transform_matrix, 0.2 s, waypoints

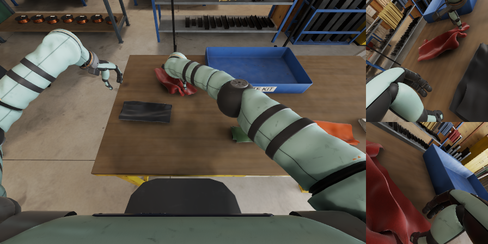R 632 -31 36, 1 2 -100, 69 -73 -1, 37, tips 13 14 104, 18 64 105, 3 64 105. L 529 279 145, -15 2 -99, -90 42 14, 36, tips 12 -14 104, 18 -63 105, 3 -63 105. Base. Head 0 55. Camera 100 2 556, 52 0 -86, 0 -100 0
right matrix: 0.728 0.685 0.010 0.632 0.685 -0.728 0.024 -0.031 0.024 -0.010 -1.000 0.036; gripper: 0.037; thumb: 0.013 0.014 0.104; index: 0.018 0.064 0.105; middle: 0.003 0.064 0.105
left matrix: -0.420 -0.896 -0.145 0.529 -0.907 0.421 0.025 0.279 0.039 0.142 -0.989 0.145; gripper: 0.036; thumb: 0.012 -0.014 0.104; index: 0.018 -0.063 0.105; middle: 0.003 -0.063 0.105
base: 0.000 0.000 0.000
head: 0.000 0.959

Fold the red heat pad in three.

right matrix: 0.729 0.685 0.010 0.632 0.684 -0.729 0.023 -0.032 0.023 -0.010 -1.000 0.037; thumb: 0.013 0.015 0.104
left matrix: -0.420 -0.896 -0.145 0.529 -0.907 0.421 0.025 0.279 0.039 0.142 -0.989 0.134; thumb: 0.012 -0.015 0.104
